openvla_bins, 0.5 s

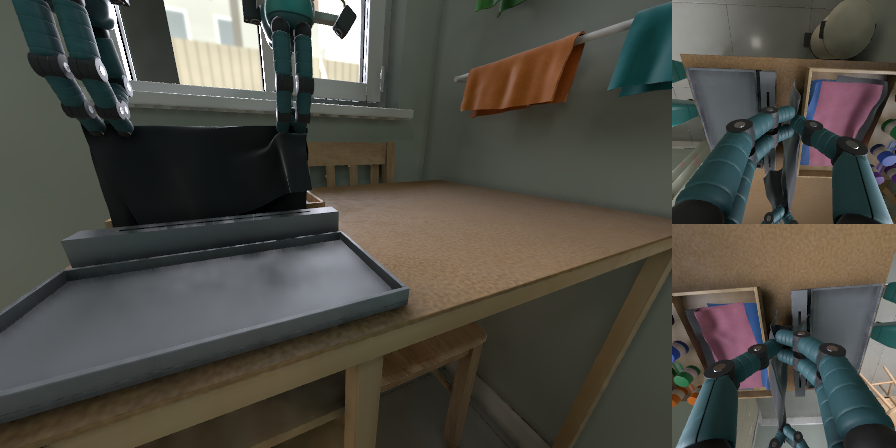R -58 -130 291, -1 95 32, 35 31 -89, 0, tips 0 -13 144, 12 -1 145, -12 -1 144. L -234 -106 228, 0 95 32, -35 -30 89, 0, tips 0 16 144, 12 4 145, -12 4 144. Base. Head -19 19. Camera 123, 0 -95 -32

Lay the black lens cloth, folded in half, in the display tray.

125 143 144 136 128 129 0 128 128 128 128 128 128 128 128 128 125 143 144 136 127 131 0 128 128 128 128 128 128 128 128 128 128 128 128 128 128
